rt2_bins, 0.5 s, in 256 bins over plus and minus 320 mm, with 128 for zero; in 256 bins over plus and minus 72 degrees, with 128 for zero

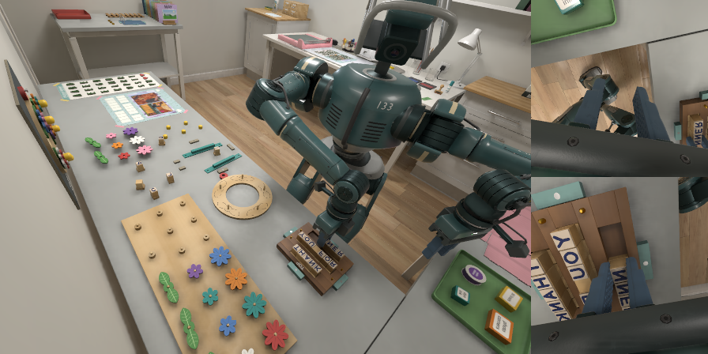R 407 95 38, 0 0 -100, -97 26 0, 17. L 332 331 128, 1 1 -100, 76 -65 0, 34. Base. Camera 864 122 598, -66 -35 -66, -57 82 13

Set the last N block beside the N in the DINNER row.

0 128 128 128 128 128 128 176 128 128 128 128 128 128 176 128 128 128
